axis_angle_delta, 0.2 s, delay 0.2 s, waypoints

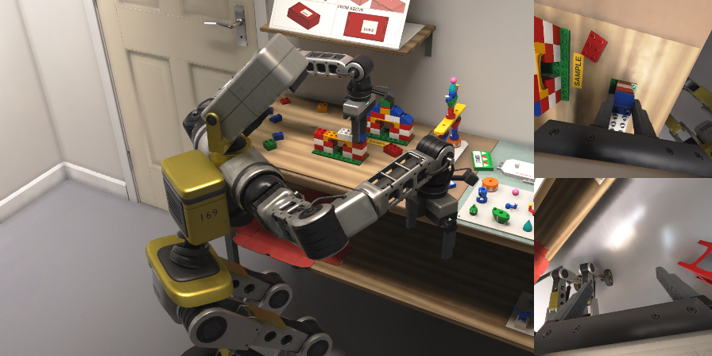R 291 -447 159, 0 0 -100, 0 -100 0, 110. L 471 92 92, 0 0 -100, -86 -50 0, 31. Base. Camera -455 -1324 1074, 34 76 -55, 89 -45 -8

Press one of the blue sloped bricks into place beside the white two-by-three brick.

right position: 0.0 0.0 0.0
left position: 0.0 0.1 -0.5; rotation: 0.91 0.40 0.05 0.2; gripper: 2.1
base: 0.0 0.0 0.0
